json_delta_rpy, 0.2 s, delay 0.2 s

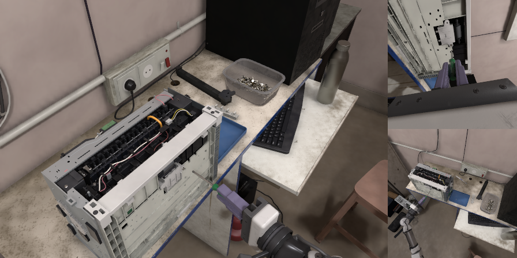R 732 146 945, 98 -21 0, 1 6 100, 15. Camera 543 493 1521, 44 -57 -70, -80 -60 -1

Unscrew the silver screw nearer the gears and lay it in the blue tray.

{"arm": {"position": {"x": 5.8, "y": -0.2, "z": -0.1}, "rotation": {"roll": -0.1, "pitch": -0.1, "yaw": 0.2}, "grip": 0.00}}
